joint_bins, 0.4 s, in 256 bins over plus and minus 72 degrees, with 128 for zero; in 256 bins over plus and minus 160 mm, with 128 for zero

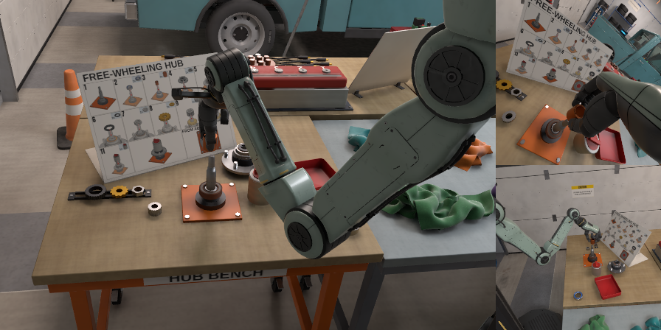R joints 1 19 115 -20 -101 24, 636 -59 197, 1 0 -100, 82 -57 1, 27, tips 20 32 149, 30 77 150, 8 79 150, -14 51 68. Torso joints 691. Camera -103 557 774, 58 -59 -56, -68 -73 7

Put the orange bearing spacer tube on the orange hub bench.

125 136 104 127 142 136 26 128 128 128 128 128 128 128 128 128 128 128 128 128
